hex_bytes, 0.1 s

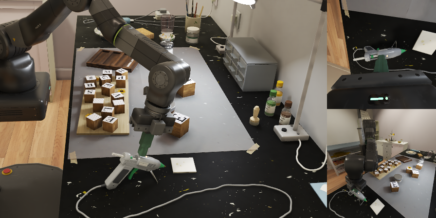R -24 662 925, -25 96 -10, 89 27 38, 0. Base. Camera 764, 2 49 87, 100 -5 0

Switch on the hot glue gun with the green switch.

8047ED7A0800800800FE5800800800
